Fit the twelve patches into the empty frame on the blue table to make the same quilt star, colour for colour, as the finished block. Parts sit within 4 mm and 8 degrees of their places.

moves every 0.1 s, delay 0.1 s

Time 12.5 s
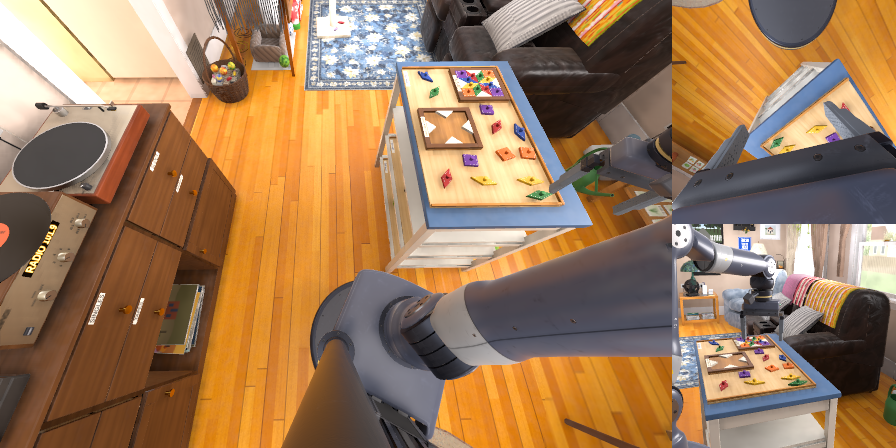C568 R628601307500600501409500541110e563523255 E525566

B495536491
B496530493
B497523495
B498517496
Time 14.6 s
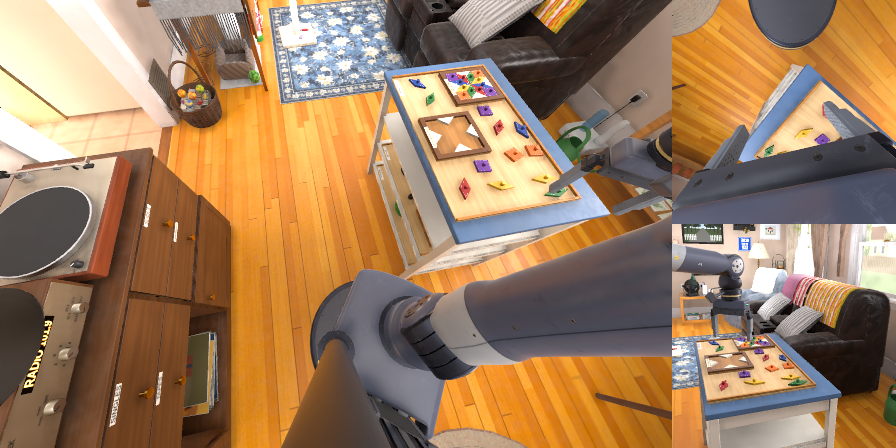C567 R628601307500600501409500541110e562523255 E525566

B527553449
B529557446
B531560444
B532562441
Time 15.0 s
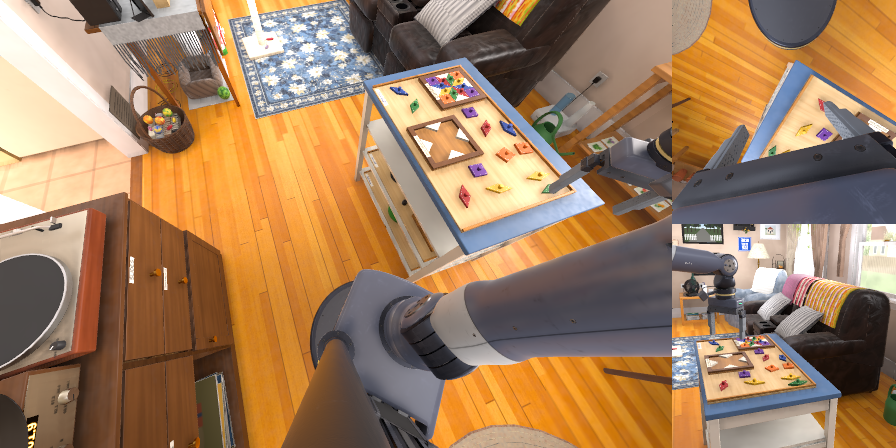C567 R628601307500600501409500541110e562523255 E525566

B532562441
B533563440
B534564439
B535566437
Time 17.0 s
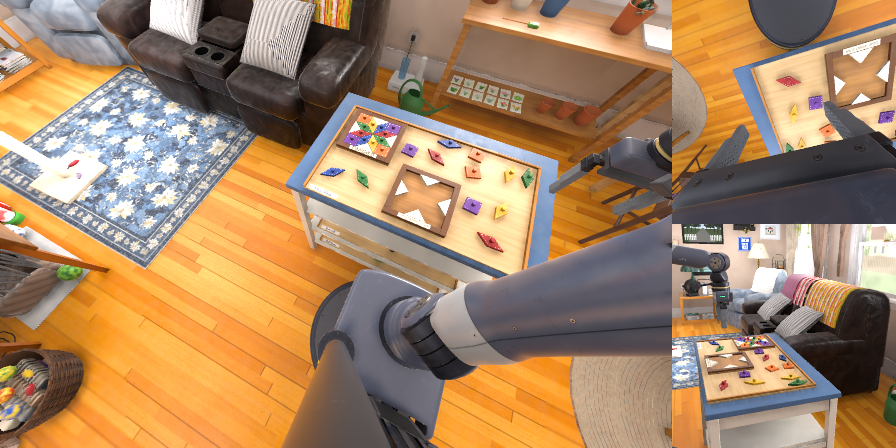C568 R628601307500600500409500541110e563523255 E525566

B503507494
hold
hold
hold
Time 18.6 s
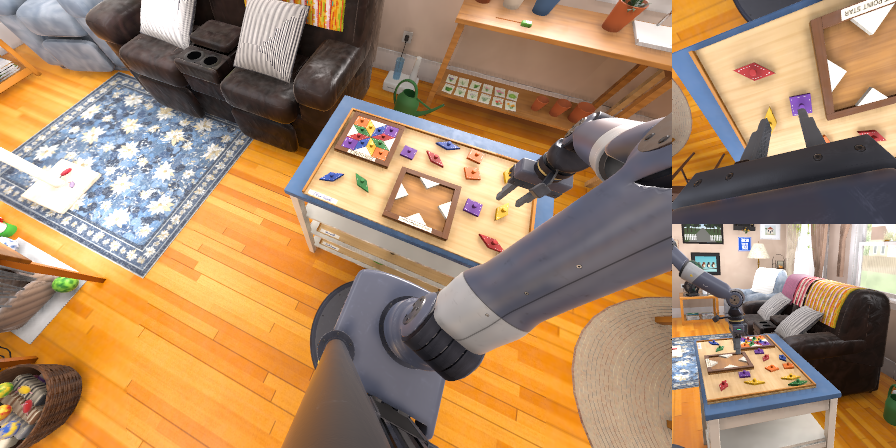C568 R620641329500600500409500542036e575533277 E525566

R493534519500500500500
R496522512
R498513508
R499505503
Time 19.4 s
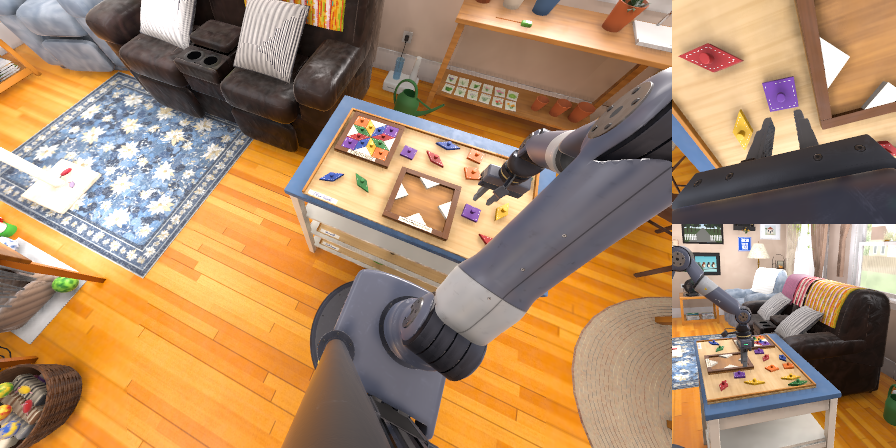C568 R617658339500600500409500542030e580541289 E525566

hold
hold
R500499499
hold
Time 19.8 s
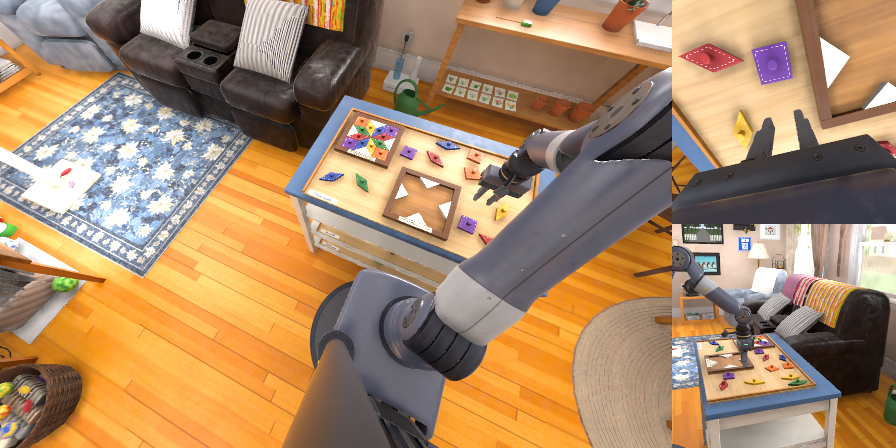C568 R617658339500600500409500542030e580541289 E525566

hold
R498501494
R494503489
R489503481
R485504473
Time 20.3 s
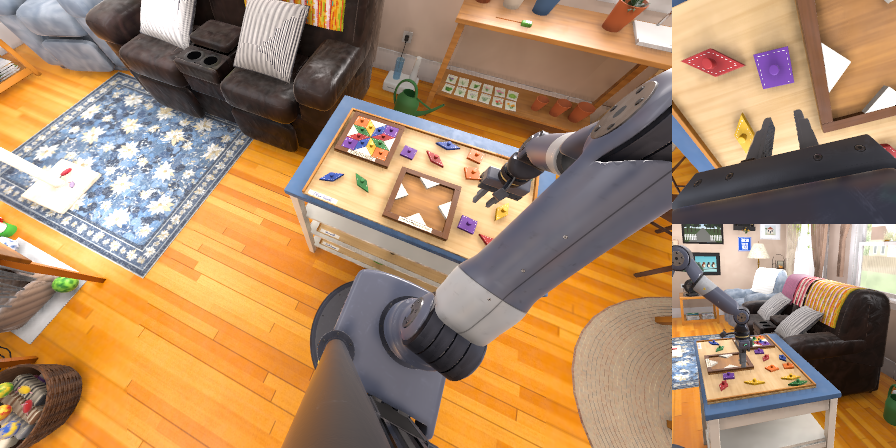C568 R616659337500600500409500542030e580540288 E525566

R484502472
R486502476
R490508482
R494515489
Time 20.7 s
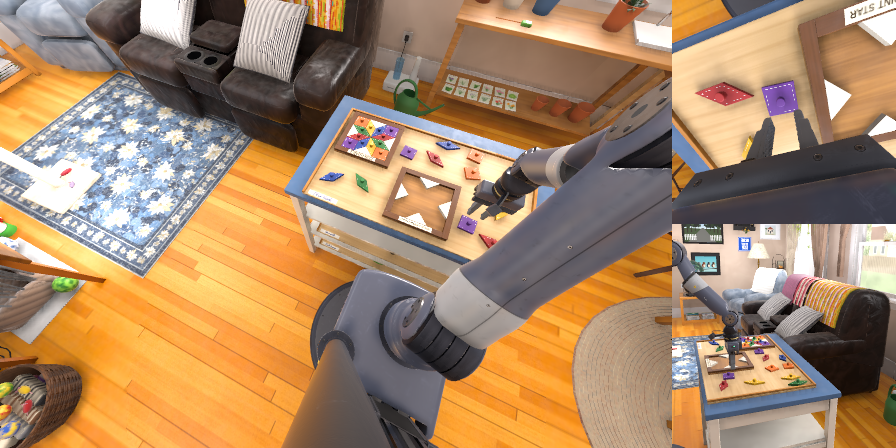C568 R610660326500600500409500542030e577536283 E525566

R497517495
R499516498
R500510499
hold
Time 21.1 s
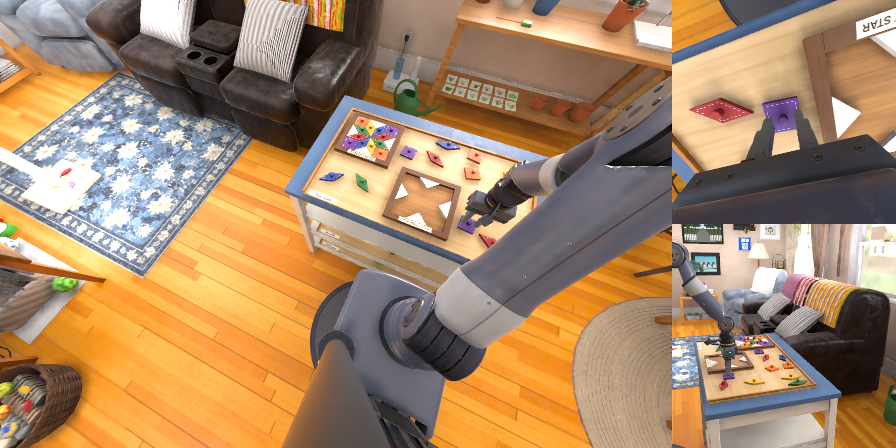C568 R608667323500600500409500542030e579538285 E525566

hold
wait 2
R500499500500500500469
hold
hold
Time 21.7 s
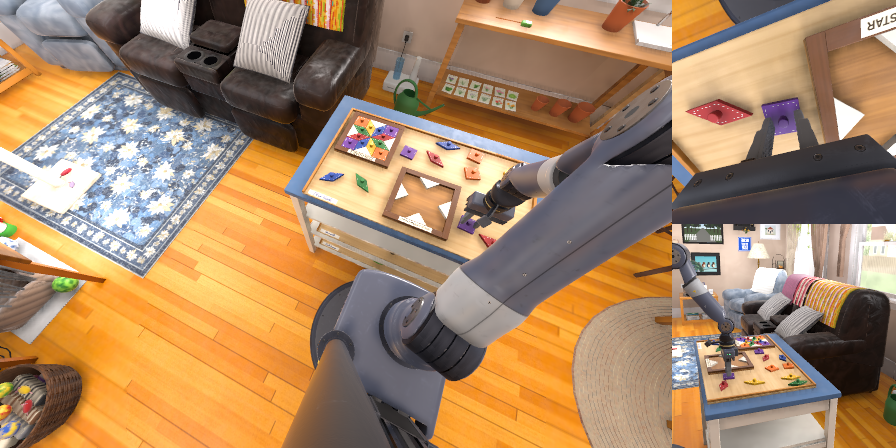C568 R608668323500600500409500542030e579539286 E525566

hold
hold
hold
R499496499
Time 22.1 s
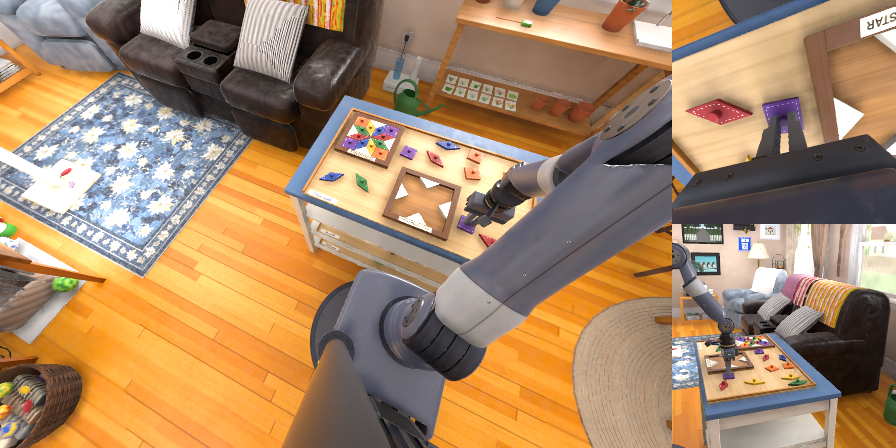C568 R608668324500600500409500542013e579539286 E525566

R499490499
R499483502500499500500
R497477507
R492479516500498500500
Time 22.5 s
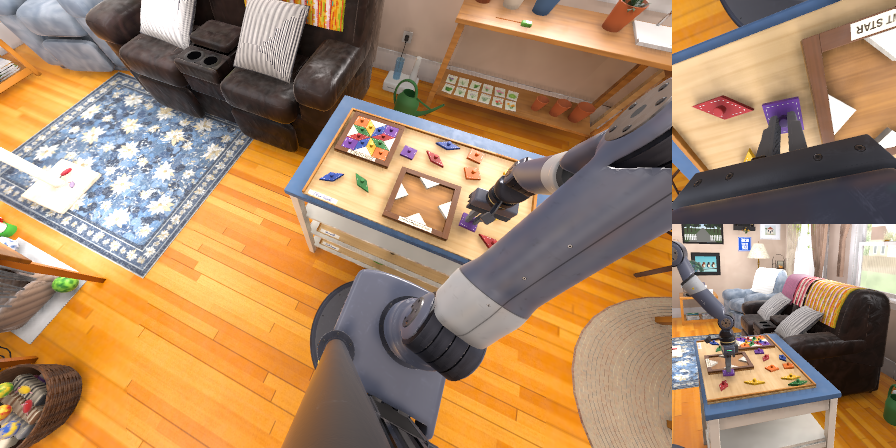C568 R608663324500600500409500541013e578537284 E525566

R487488527500497500500
R483495536500496500500
R481499541500496500500
R482500540501496500500
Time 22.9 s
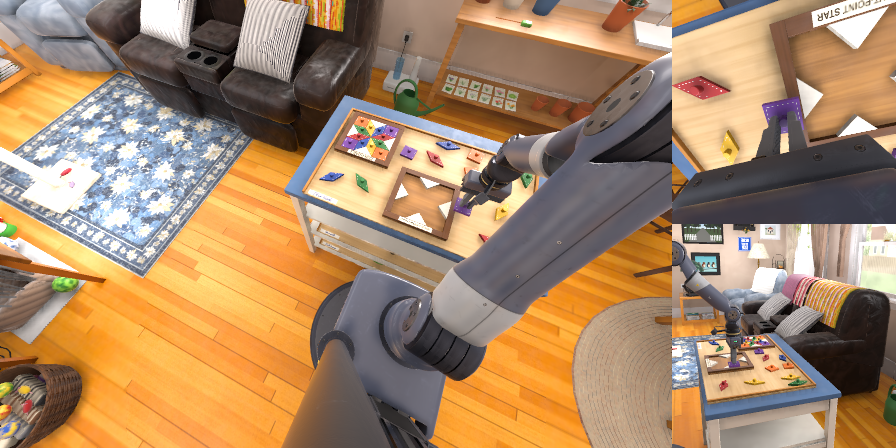C568 R601658337500600499407500537013e573536286 E525566

R484501533501496500500
R489502523501497500500
R493504515500498500500
R496504508
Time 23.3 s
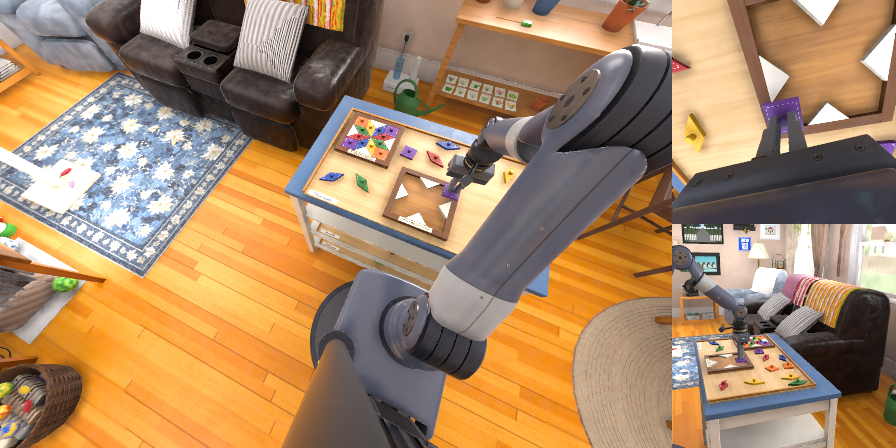C568 R595659350500600500405500532013e570540294 E525566

hold
hold
hold
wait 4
R500501501500501500500
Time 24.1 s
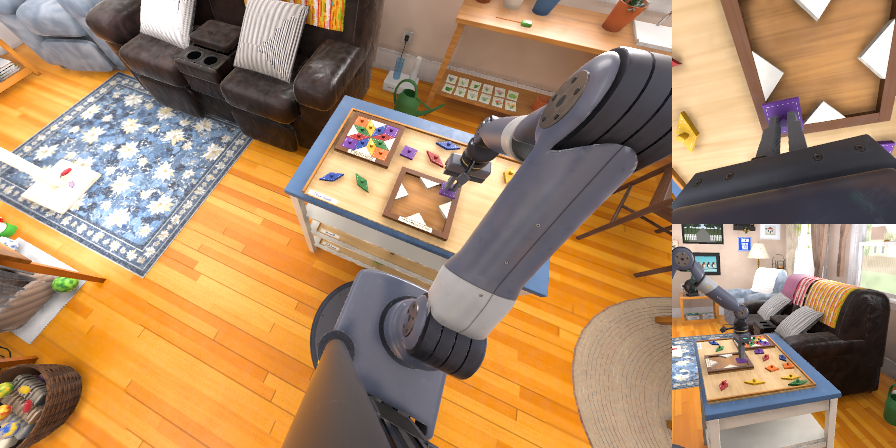C568 R594660352500600500405500531013e570542296 E525566

R500503503500502500500
R500506502
R500509500
R500510499
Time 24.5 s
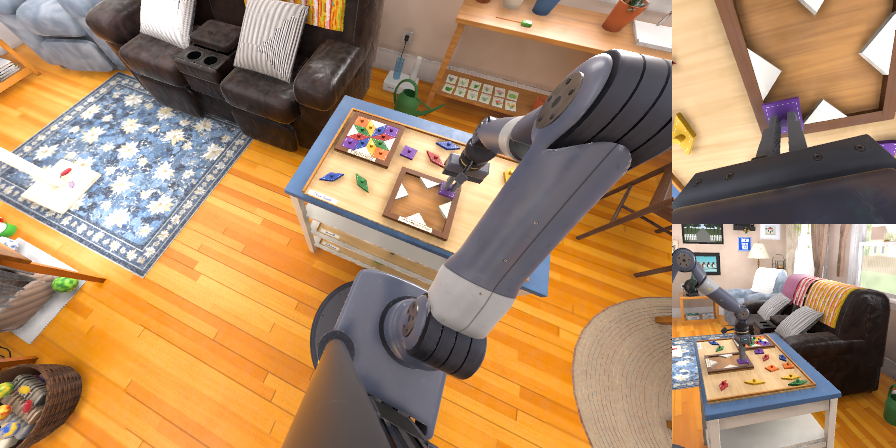C568 R594662353500600500406500533013e570543297 E525566

R500509499
R501507500
R501505500
hold
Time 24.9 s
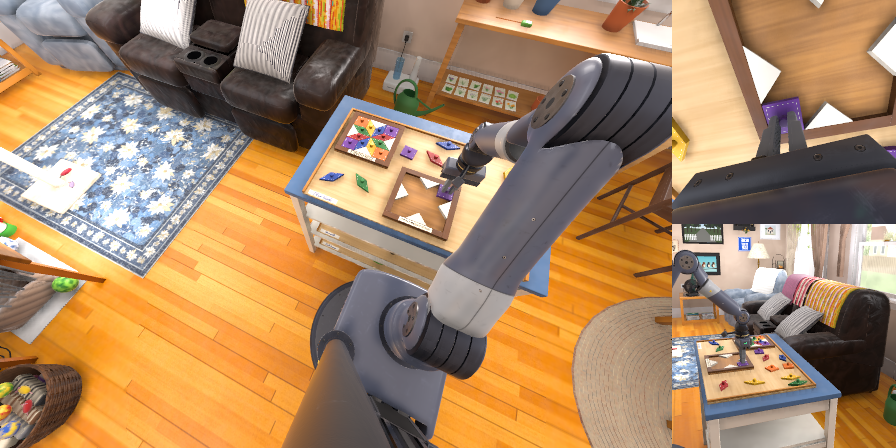C568 R595666353500600500406500533013e571545299 E525566

hold
R500500499500500500518
hold
hold
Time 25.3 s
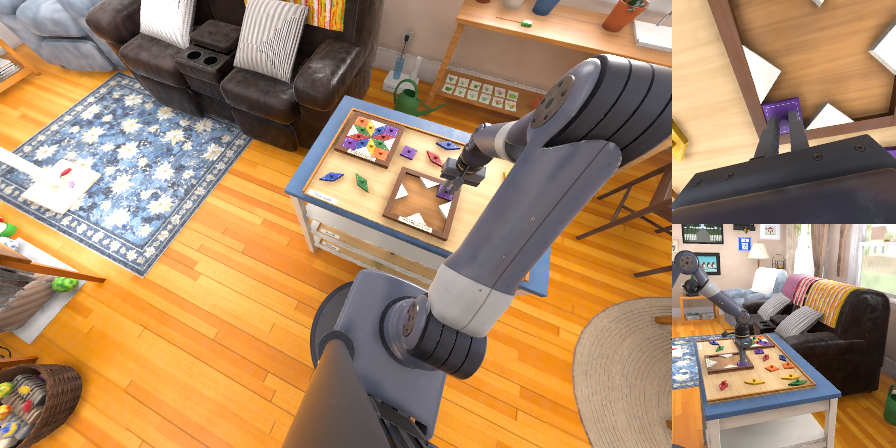C568 R595666353500600499406500533021e571545300 E525566

hold
R500498499
R500492499
R501485500
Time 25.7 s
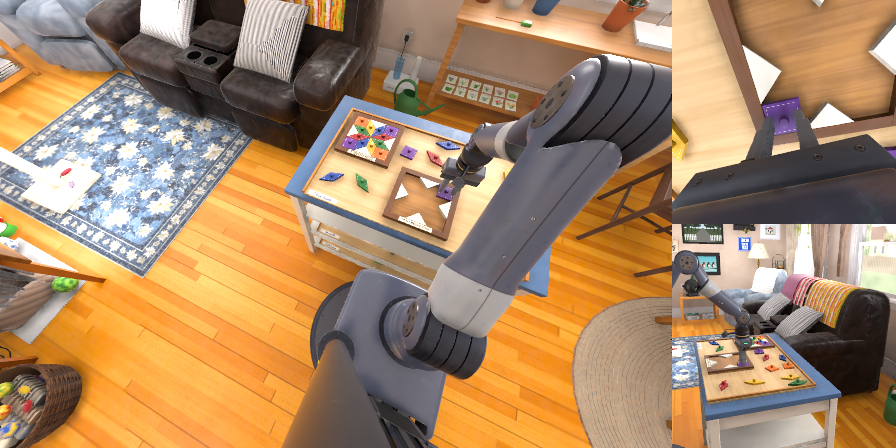C568 R595666353500600499406500533031e571545299 E525566

R506485503
R512490508
R523495517
R534498524
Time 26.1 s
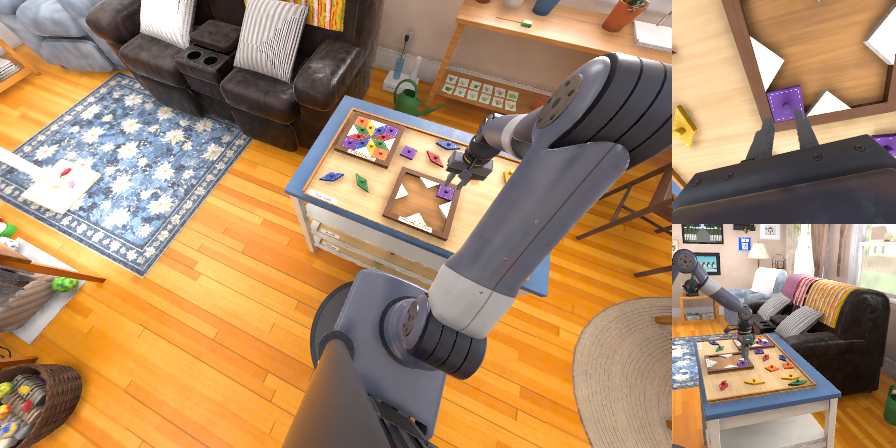C568 R598661356500600499406500533031e572544298 E525566

R542499531
R545500533
R540505529
R532510522
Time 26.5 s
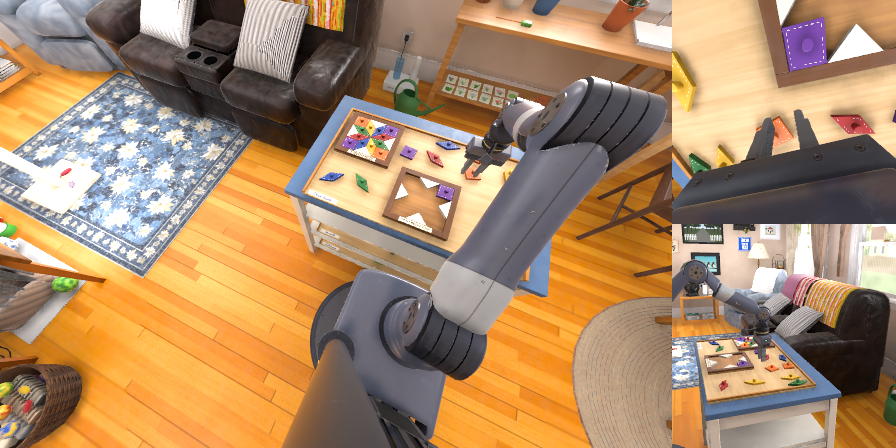C568 R616661369500600499406500533031e580555305 E525566

R521509515
R513508509
R505510504
R501513501
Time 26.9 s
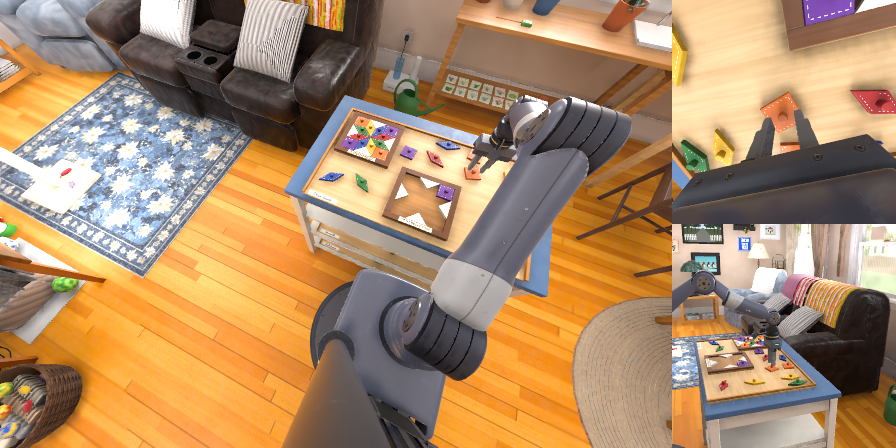C568 R624665375500600499406500533031e586565310 E525566

R500509499
hold
hold
hold
hold
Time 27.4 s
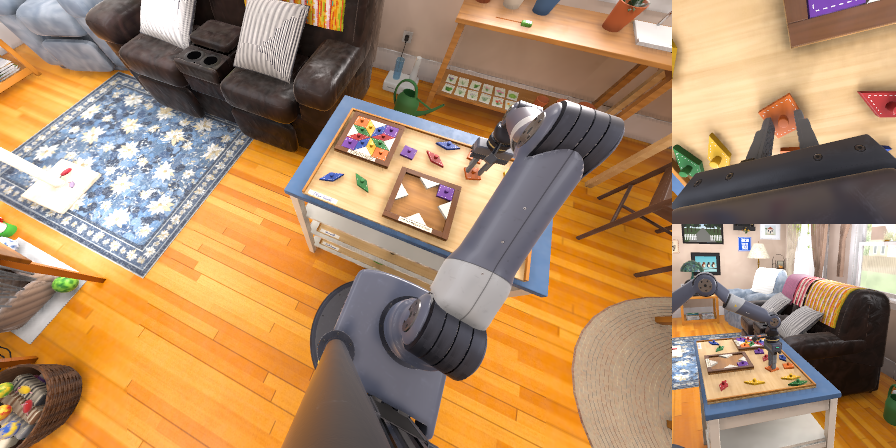C568 R624669375500600499406500533031e587567311 E525566

R499499499501500500469
hold
R500499499
hold
hold
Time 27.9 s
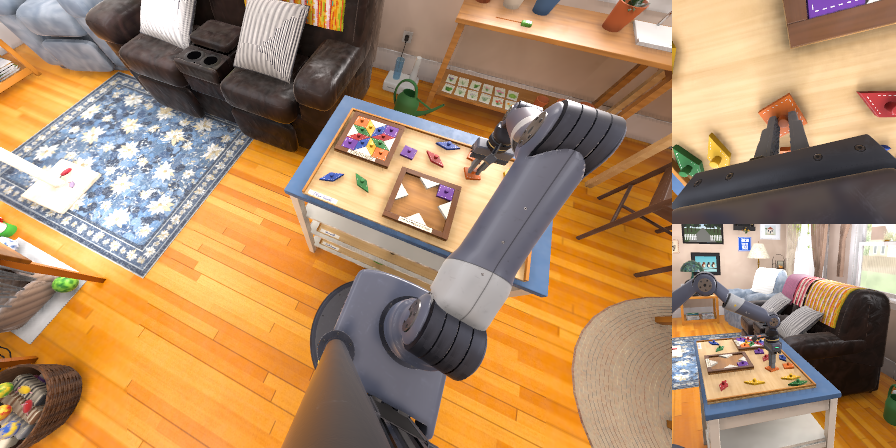C568 R624669375500600500406500533014e587567311 E525566

hold
R500496499
R500490499
R497482497500501500500
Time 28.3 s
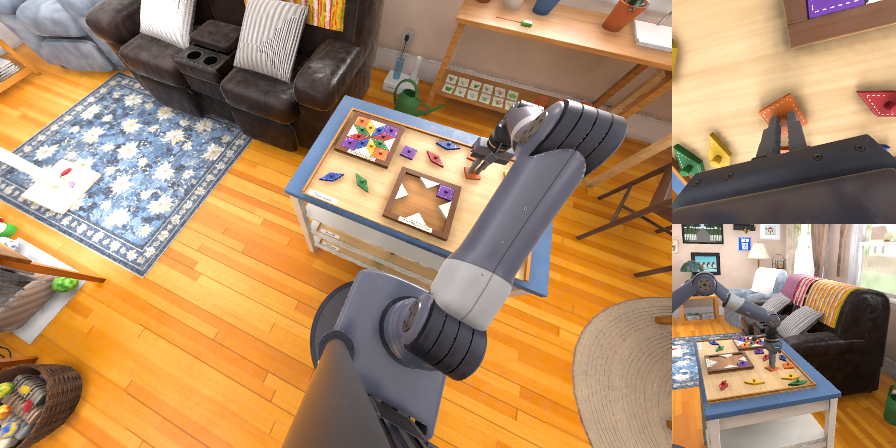C568 R624668375500600500406500533013e587567311 E525566

R493477492500503500500
R485478482500505500500
R475485470500506500500
R467492461500507500500
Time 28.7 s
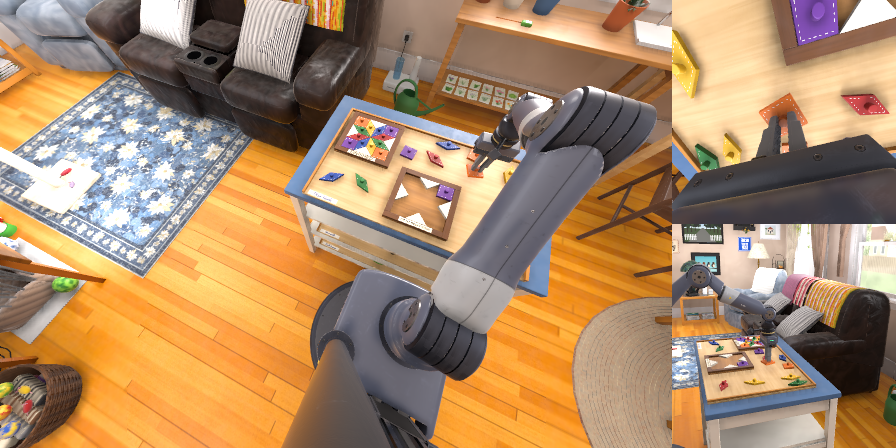C568 R620659369500600501407500538013e584559307 E525566

R462497455499508500500
R459499451499508500500
R459500451500507501500
R459499451500507501500
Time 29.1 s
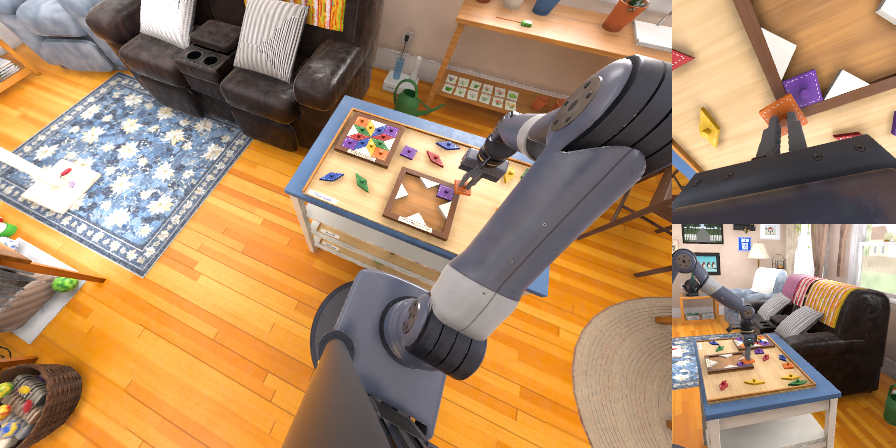C568 R603658350501600500412501548013e575544296 E525566

R459499451499508500500
R463501456499508500500
R470503463500508501500
R478504473500507501500
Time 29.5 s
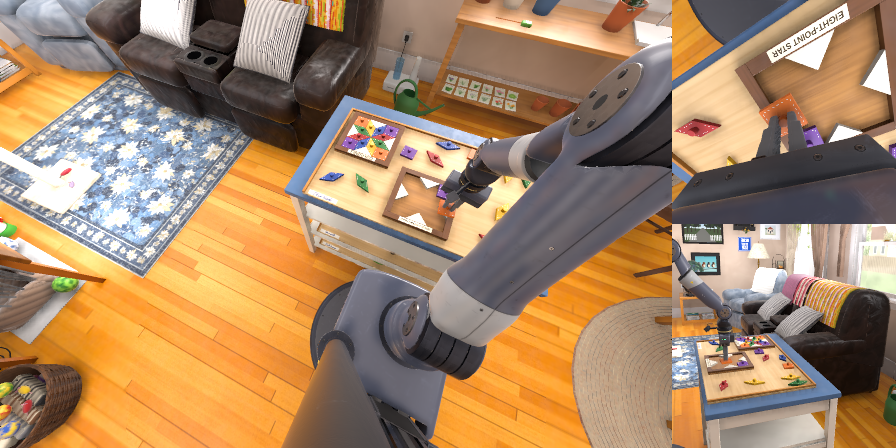C568 R587659331501600500419500558013e566533284 E525566

R486505483500504500500
R493504491500502500500
R497502496
hold
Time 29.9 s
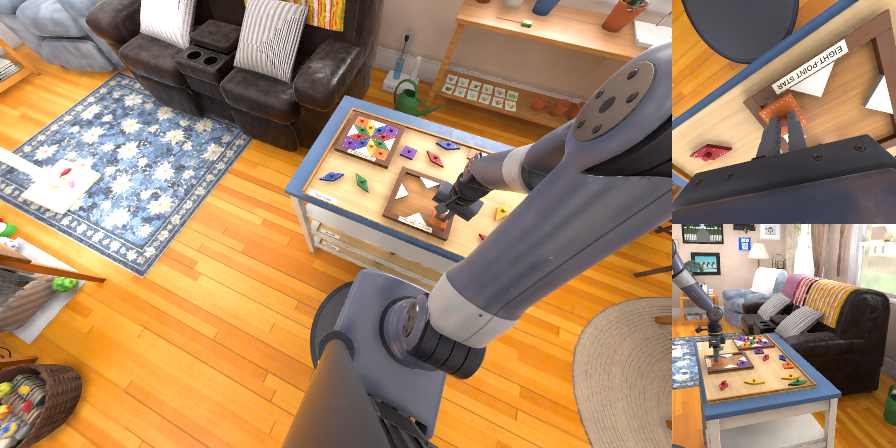C568 R582660325500600500422500563013e563531281 E525566

hold
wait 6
R501500500
hold
hold
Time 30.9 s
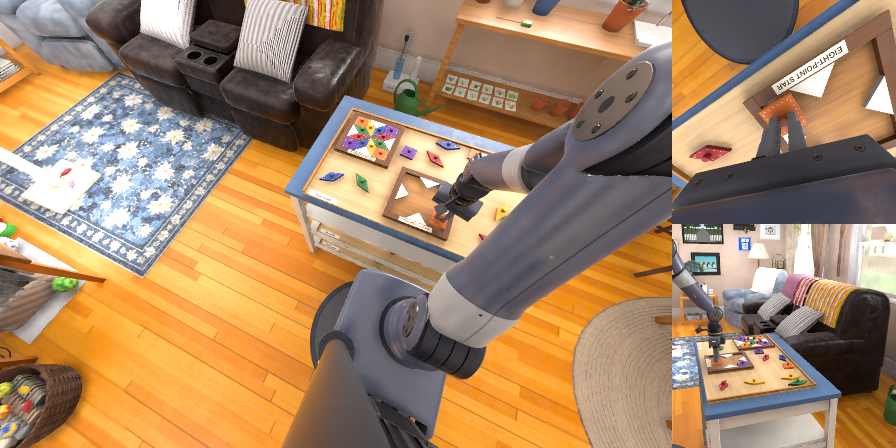C568 R582661325500600500422500563013e563531281 E525566

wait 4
R501505500
R501511500
R501512500
R501510499
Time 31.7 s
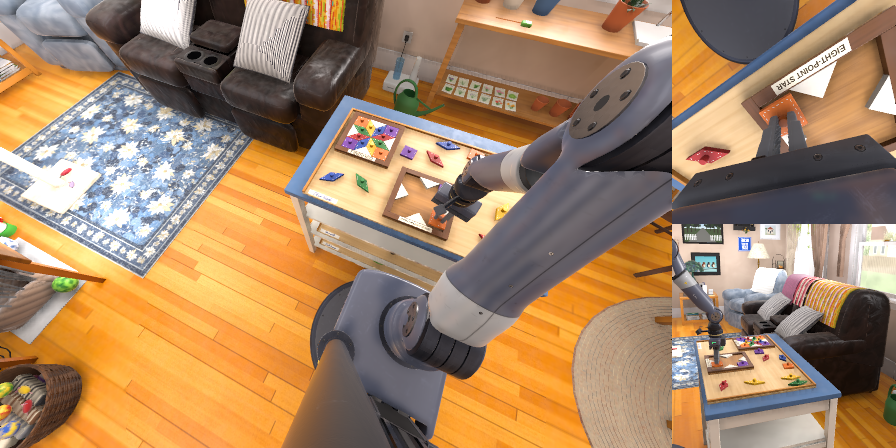C568 R582663325500600500422500563013e564532283 E525566

R501508499
R500505498
R500502498
hold
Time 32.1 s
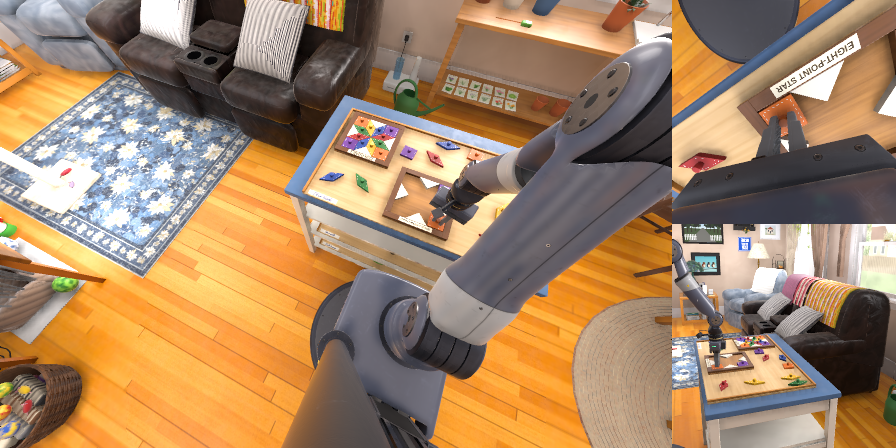C568 R582667325500600500422500563013e565534286 E525566

hold
R500500500500500500518
hold
hold
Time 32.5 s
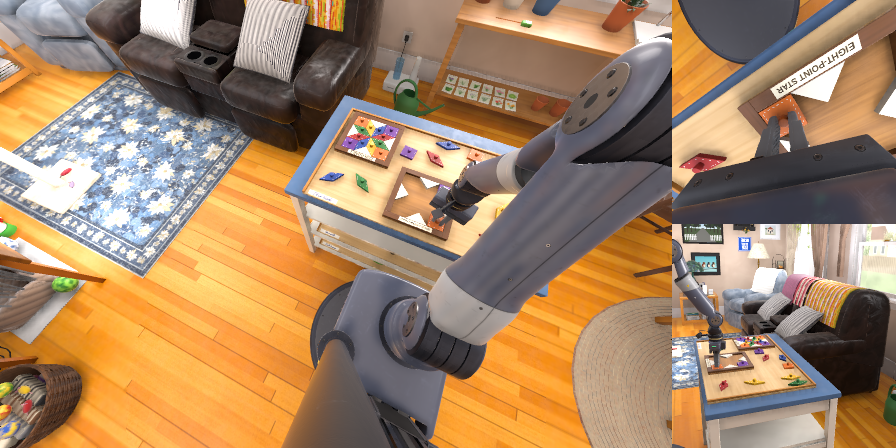C568 R582667325500600500422500563019e565534286 E525566

R500500499
R500499499
R500492499
R501484500
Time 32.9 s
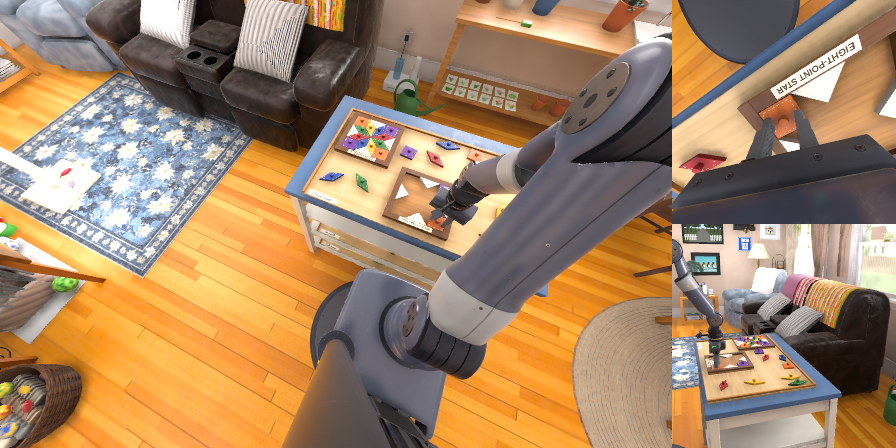C568 R582667324500600500422500563031e565534286 E525566

R505484506
R511489513501501499500
R520495526
R529498539502500499500
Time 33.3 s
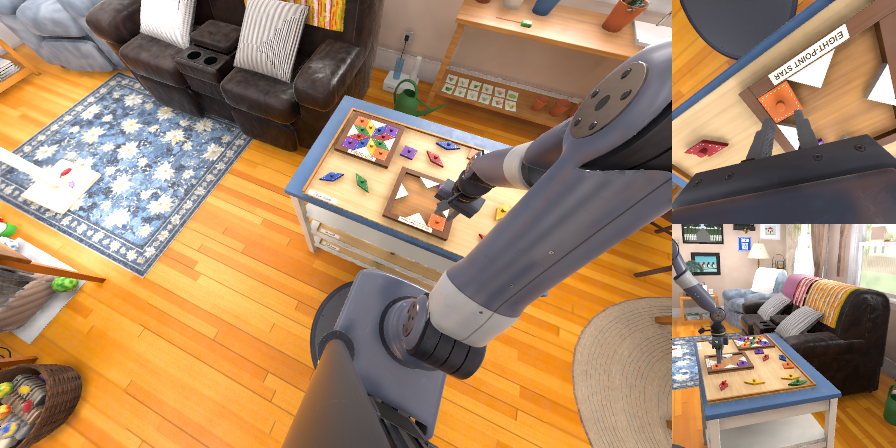C567 R585661329501600501423500563031e565532283 E525566

R535500548502500498500
R538500553502500498500
R540500555502500498500
R540499553503500498500
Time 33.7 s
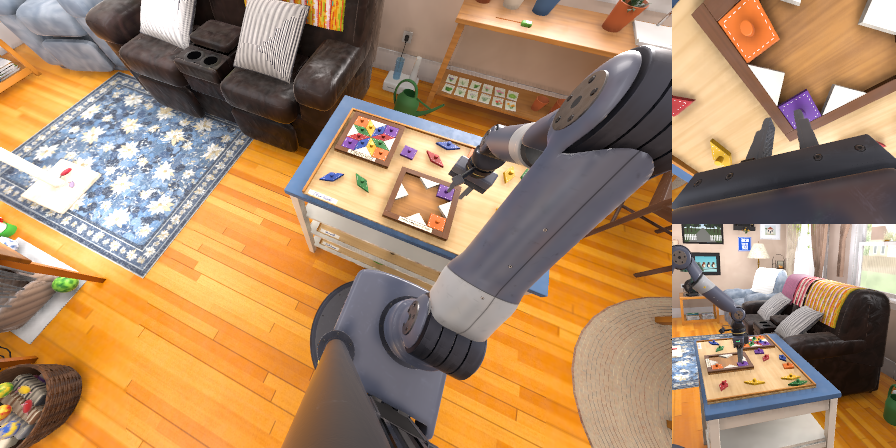C568 R600661350503600503423500563031e571540293 E525566

R541499555503500498500
R540499554503500498500
R540499555503500498500
R539500553503500498500
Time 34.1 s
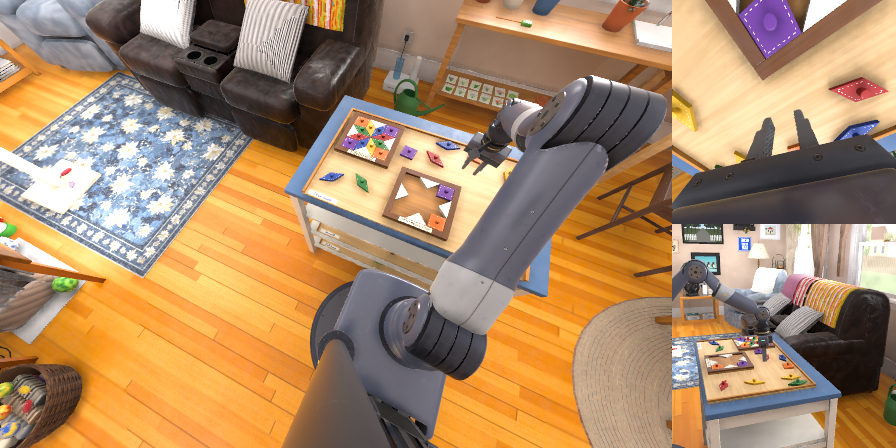C568 R617661374505600507423500563031e580554305 E525566

R534505547503500497500
R526509536503500497500
R517508524
R511507514
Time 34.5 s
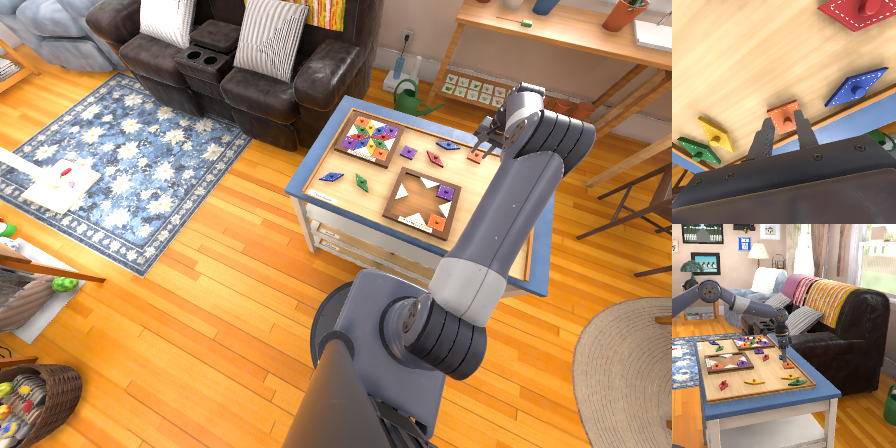C568 R630664392508599509423500563031e586574315 E525566

R505510507
R501513502
R500509500
hold
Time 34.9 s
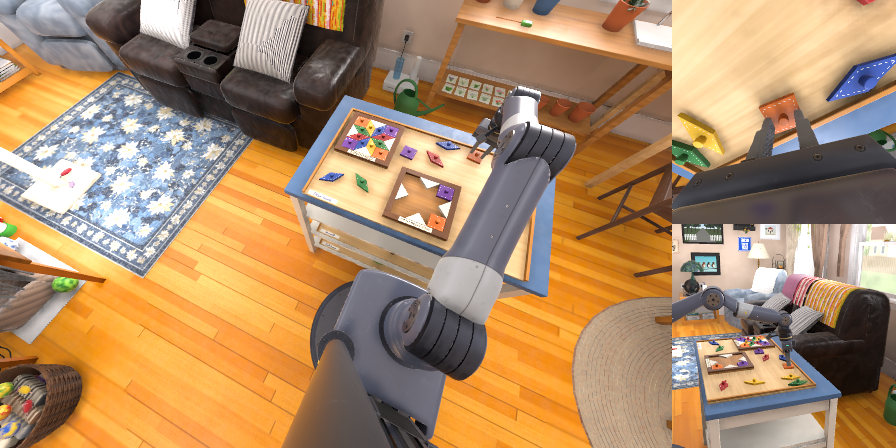C568 R632669395508599510423500563031e588582318 E525566

R500499499
hold
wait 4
R500498499
hold
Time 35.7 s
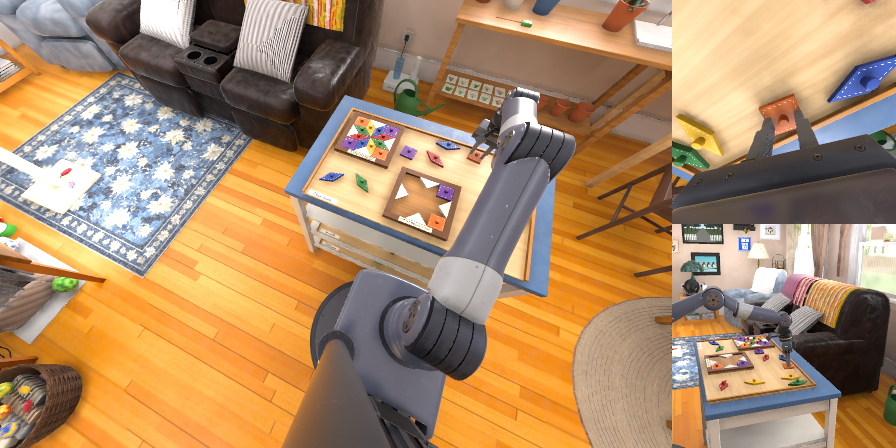C568 R632669395509599510423500563031e588583318 E525566

hold
hold
R499499499501500500469
hold
hold
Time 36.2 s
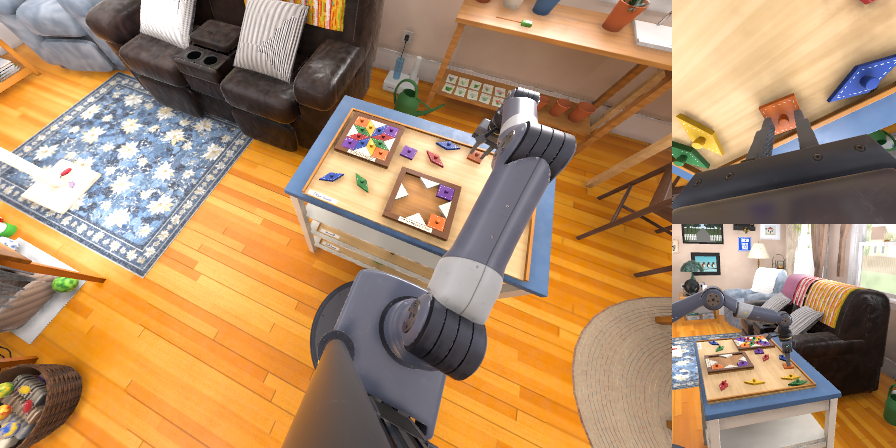C568 R632669395509599511423500563030e588582318 E525566

hold
R500500499
hold
R500496499
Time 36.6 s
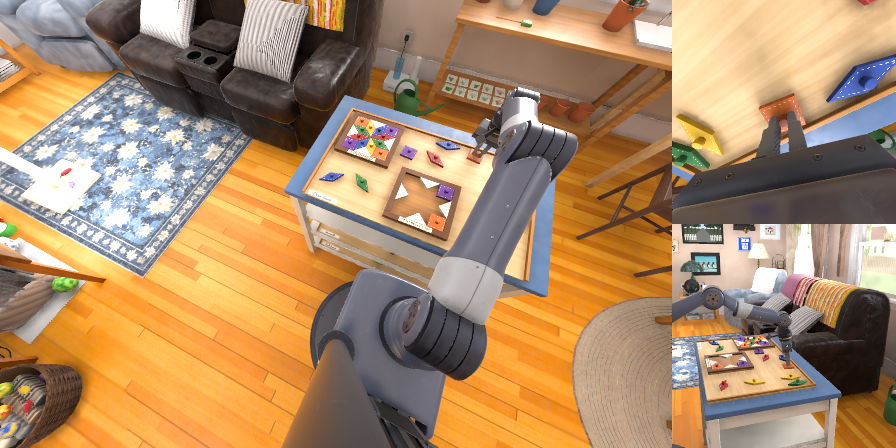C568 R632668395509599511423500563013e588582318 E525566

R500490499
R496482497500499500500
R489477494
R477478489500498500500
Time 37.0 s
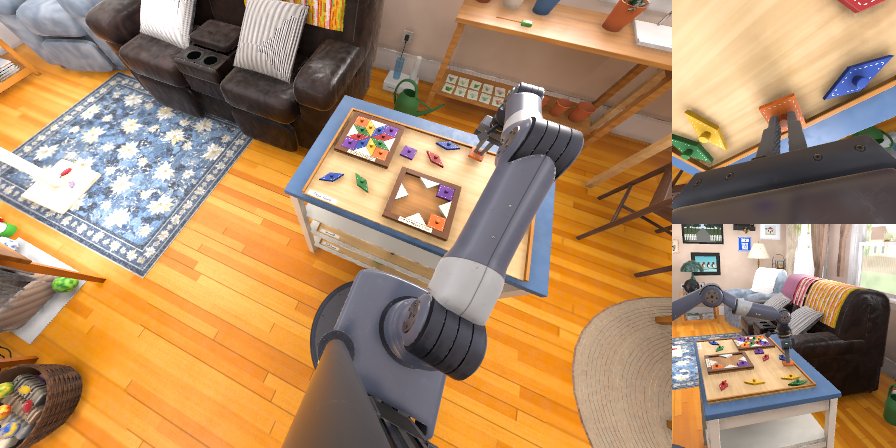C568 R631663394509599511422500563013e588579317 E525566

R462485483500497500500
R449492478500496500500
R441496474500496500500
R438499472499497500500
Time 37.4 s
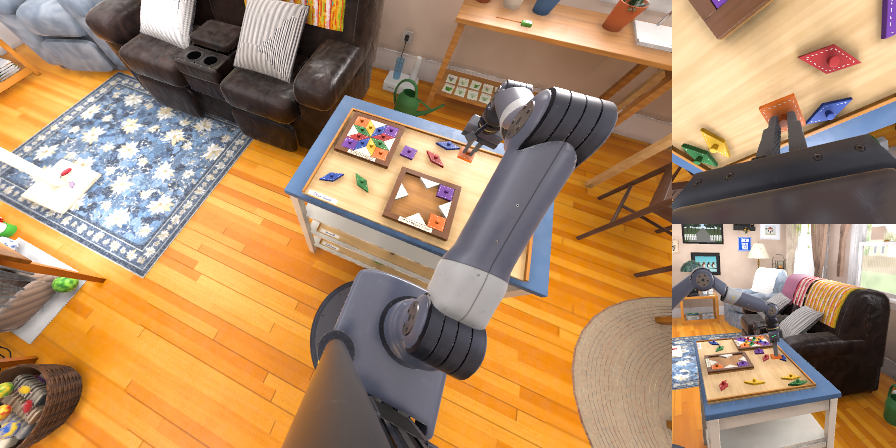C568 R613658387508599512419500559013e579562312 E525566

R437500471499497500500
R437500471500496500500
R438499472500496501500
R444500474499496501500
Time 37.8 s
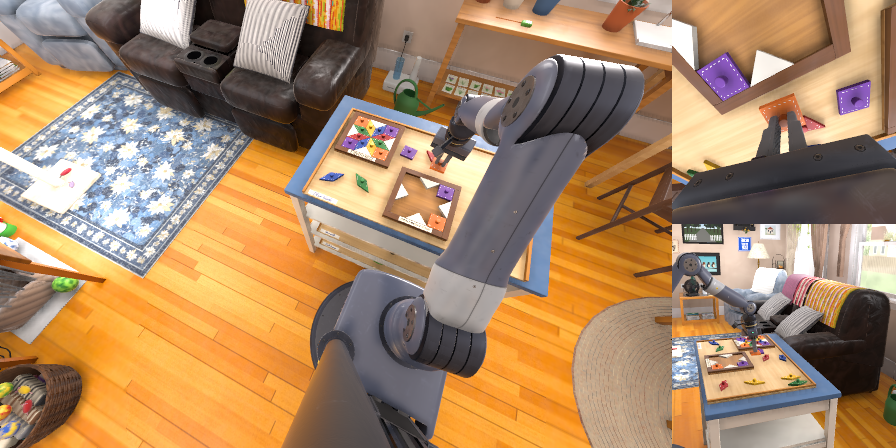C568 R587658375509599512416500555013e565548304 E525566

R453503478499496501500
R468505485500497501500
R480506490
R489505494500499500500
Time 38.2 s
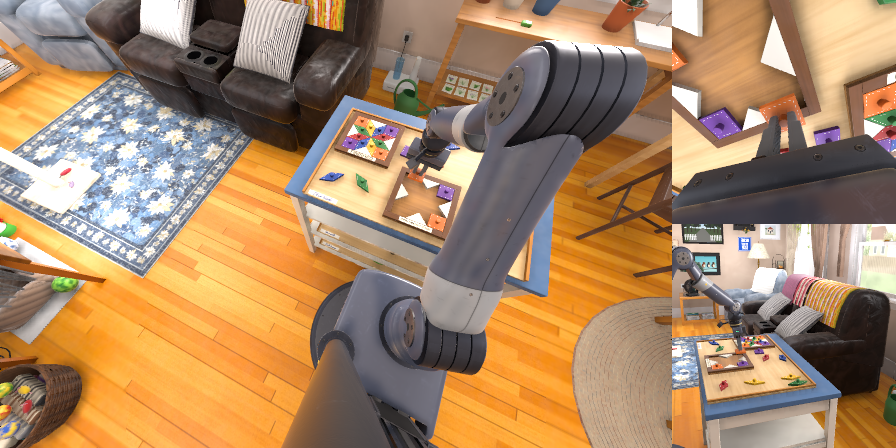C568 R568660367507599512414500551013e556542300 E525566

hold
hold
hold
hold
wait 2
